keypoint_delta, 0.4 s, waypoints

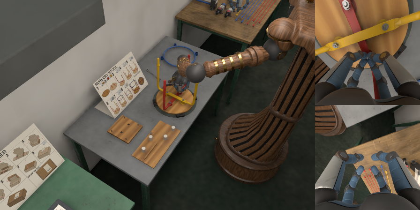R 655 1191 2082, 0 100 0, 13 0 99, 40, tips 0 -30 179, 30 0 179, 0 30 179, -29 0 178. L 181 1521 1481, 0 100 -1, -99 0 14, 6, tips 0 13 179, 13 0 180, 1 -13 178, -13 0 180. Base. Camera 1579, 1 75 66, 100 -1 0

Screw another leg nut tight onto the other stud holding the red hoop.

R500500500499500495500500504i500500500m500500500r500500500 L500503499514500513488499489t500498498i495501497m498501501r502500497 B500500500
